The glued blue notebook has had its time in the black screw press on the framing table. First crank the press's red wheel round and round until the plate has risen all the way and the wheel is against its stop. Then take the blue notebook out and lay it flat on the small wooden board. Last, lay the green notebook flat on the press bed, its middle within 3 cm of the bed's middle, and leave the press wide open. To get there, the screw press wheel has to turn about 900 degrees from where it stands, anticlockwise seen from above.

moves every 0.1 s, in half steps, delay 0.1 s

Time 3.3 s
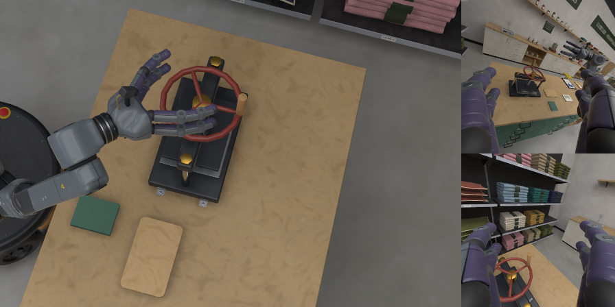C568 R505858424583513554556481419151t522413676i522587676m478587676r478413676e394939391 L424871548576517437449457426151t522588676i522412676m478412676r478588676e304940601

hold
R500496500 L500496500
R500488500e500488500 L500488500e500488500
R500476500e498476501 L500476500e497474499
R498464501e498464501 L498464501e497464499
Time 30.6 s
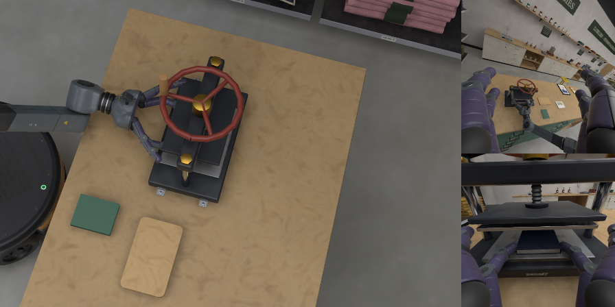C568 R498981460596509475474500403151t522383659i522622655m478552677r478448676e355917438 L424827548576517437448457426151t522588676i522412676m478412676r478588676e304896601

R475500508
R489500504t500497498
hold
hold
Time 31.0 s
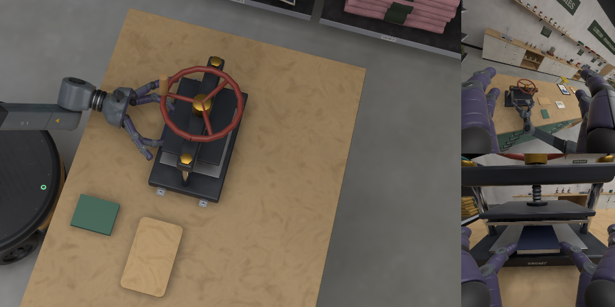C568 R493981462596509474474500403151t522380656i522622655m478552677r478448676e351916438 L424827548576517437448457426151t522588676i522412676m478412676r478588676e304896601

hold
Rt500499499m500509500r500491500
Rm500515499r500485499
Rm500515499r500485499
Rm500508499r500492499
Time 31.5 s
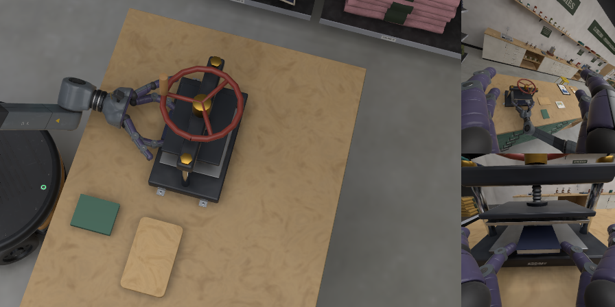C568 R493981462596509474474500403151t522378655i522622655m478558677r478442677e351916438 L424827548576517437449457426151t522588676i522412676m478412676r478588676e304896601

Rm500498500r500502500
Rt500501500m500495500r500505500
Rm500495500r500505500
Rt500502501
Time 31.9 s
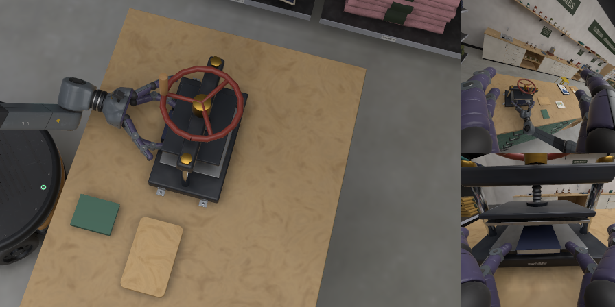C568 R493981462596509474474500403151t522378655i522622655m478563676r478437676e351916438 L424827548576517437449457426151t522588676i522412676m478412676r478588676e304896601

Rt500502501
Rm500499500
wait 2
R519500494501500504500
R539500490502500508500
R546498488503500510500
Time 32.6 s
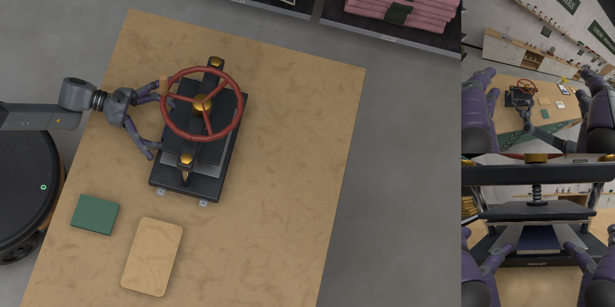C568 R494981461596510474474500403151t522381656i522622655m478561676r478439676e351916438 L423827548576517437448457426151t522588676i522412676m478412676r478588676e304896601

R539500490503500510500
R522498495
hold
hold
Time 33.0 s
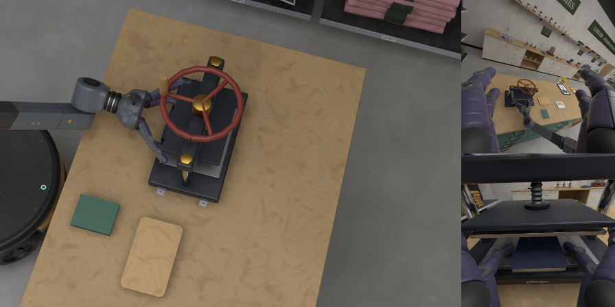C568 R503981459595515475474500403151t522381656i522622655m478561676r478439676e355917439 L424827548576517437449457426151t522588676i522412676m478412676r478588676e304896601

hold
R500500500m500490500r500510500
Rm500485500r500515500
Rm500485500r500515500
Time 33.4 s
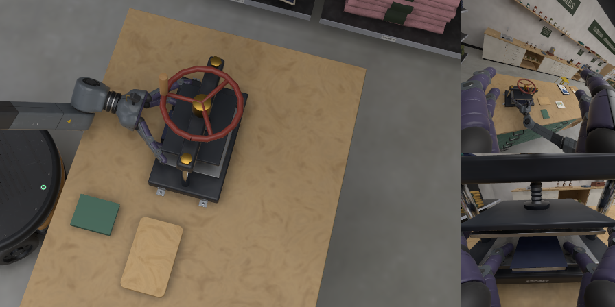C568 R502981459595516475474500403151t522381656i522622655m478559676r478441676e355917439 L423827548576517437448457426151t522588676i522412676m478412676r478588676e304896601

Rm500486500r500513500
Rm500485499r500515499
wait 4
R480490504e475496506
R457480511e452492507
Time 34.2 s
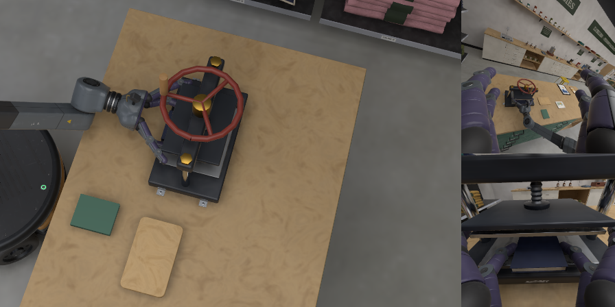C568 R502981459595516475474500403151t522381656i522622655m478552676r478448676e355917439 L424827548576517437449457426151t522588676i522412676m478412676r478588676e304896601

R434476516e434488504
R418476519e427482500
R408482514e427478489
R412486500e440478462
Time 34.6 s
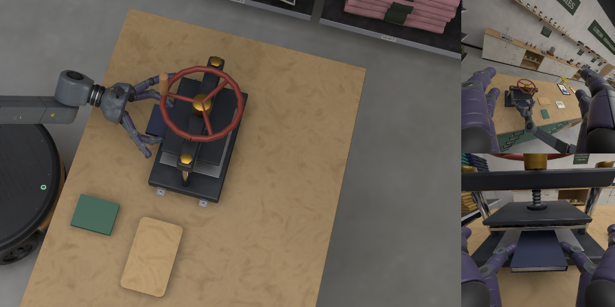C568 R489976463595516475475500403151t522381656i522622655m478552676r478448676e341914441 L424827548576517437448457426151t522588676i522412676m478412676r478588676e304896601

R440496460
R473500418
R496502399499500496500
R505502396
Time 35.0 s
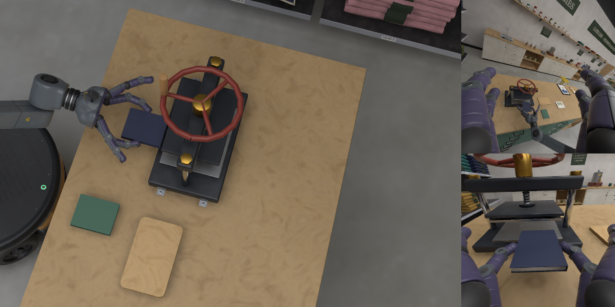C568 R475974455595516475474500403151t522381656i522622655m478552676r478448676e331910431 L423827548576516437448457426151t522588676i522412676m478412676r478588676e304896601

R510504396
R510502398499500498500
R509500399
R506502398
